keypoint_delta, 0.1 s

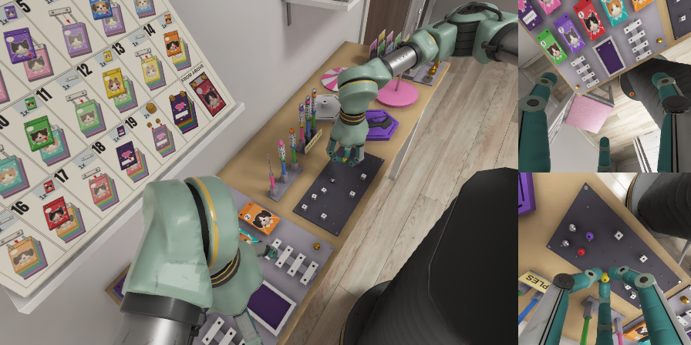R 157 628 512, -1 100 -1, -44 -1 -90, 11, tips 0 -13 146, 12 7 146, -13 7 147. L -90 442 110, 0 100 0, 60 0 80, 142, tips 0 82 147, 71 -41 147, -71 -41 147. Camera 699, -11 79 61, 99 14 0

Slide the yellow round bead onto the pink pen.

R458448490491501488505501507t500504498i495497497m505497498 L500500500
